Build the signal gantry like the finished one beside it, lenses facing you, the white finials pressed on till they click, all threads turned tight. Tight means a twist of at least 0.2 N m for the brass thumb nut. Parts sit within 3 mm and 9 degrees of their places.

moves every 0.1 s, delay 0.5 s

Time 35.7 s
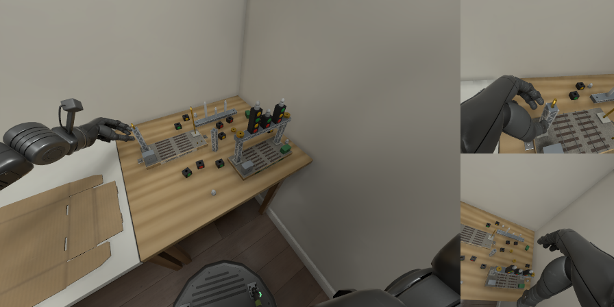C549 R514484327501600499476501597096t515488623i521606624m504606625r487607622l472604602e578482280 L415592351557571541558500419027t515474624i524433625m506433625r490459562l478461556e370563239 E486541

Lr500501501
Ll501500501
L501498499r500500501
R502494498e499501507 L501493499e502503500
R502487496501500500500e498499514 L501485499501500500500e504503499
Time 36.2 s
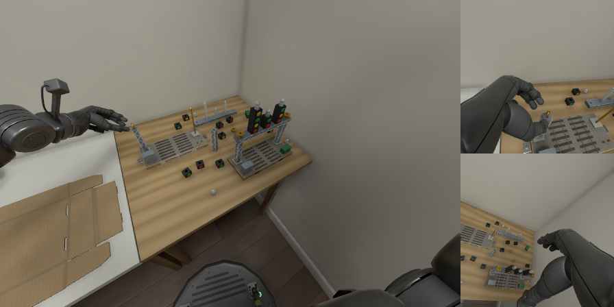C549 R514484327501600499476501597096t515488623i521606624m504606625r487607622l472604602e578482280 L416584351557571541558500419026t515474624i524433625m506433625r490459565l478461558e370558239 E486541

R502479496e496494516 L501477499e506498499
R502474497e493489514 L501473499e507493499
R502470498e489486512 L501469499e508490501
R501474499e491485509 L501474499e508489500
R500476500500500500500e493484506 L501476499e507487500
R501478500e495484505 L501477500e507486500
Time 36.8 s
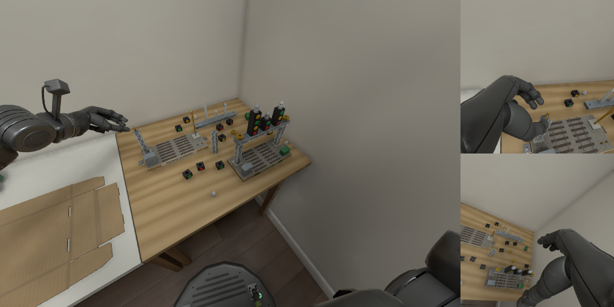C548 R513483328501600500476500597096t515488623i521606624m504606625r487607622l472604602e577485284 L415584352557571542558500419026t515474624i524433625m506433625r490460566l479461560e370562240 E486541

R501477500e494484504 L501476500e507487500
R501478500e494484504 L502478500e507487500
R501478500e494483503 L502478499e507487500
R501480500e496483502 L501480499e507487500
R501479501e497482500 L500479500e508489501
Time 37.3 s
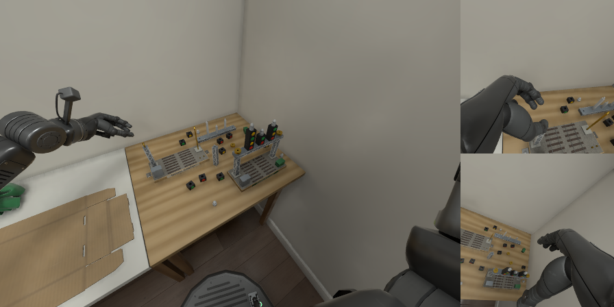C545 R512484335500600500476500597096t515488623i521606624m504606625r487607622l472604602e571492296 L413584359557571542558500419026t515474624i524433625m506433625r490460566l479461560e372571247 E486541

R501480501500500500500e498481500 L501480500e508491502
R501484501e501483501 L501484500e509493501
R501491500e503489502 L501492500e509499501
R501497500 Le507504502
hold
